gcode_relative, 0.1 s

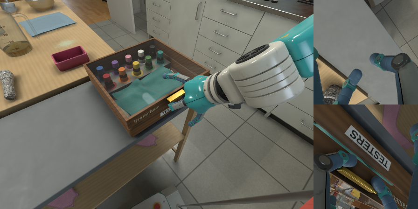R 342 -197 933, 59 17 -79, -23 97 4, 31, tips 0 -24 121, 75 0 122, 0 20 120, -76 0 122. L 314 210 1159, 0 0 -100, -96 -28 0, 20, tips 0 17 123, 90 0 114, 0 -16 123, -96 0 108. Base. Head -26 52. Camera 144 -33 1231, 56 -27 -78, -44 -90 0

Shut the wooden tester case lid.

T1 G91 G1 X0.0 Y0.0 Z0.0 A0.0 B0.0 C0.0 S61.0
T1 M100 (thumb) 0.0 -11.9 0.8
T1 M100 (index) 8.5 0.0 -6.0
T1 M100 (ring) -8.6 0.0 -5.5
T2 G91 G1 X0.0 Y0.0 Z0.0 A0.0 B0.0 C0.0 S19.2
